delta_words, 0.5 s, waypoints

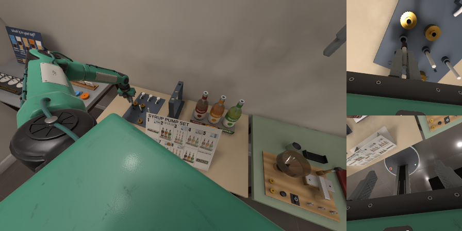R 352 118 206, 0 100 0, 82 0 -58, 110. L -328 716 645, 1 100 1, 100 -1 -8, 8. Base. Head 35 54. Camera 828, 0 82 58, 100 0 0

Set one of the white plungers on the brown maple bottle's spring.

R right 0 tipaway 0 L right 68 up 106 near 11 tipaway 0 close 8 B500500500
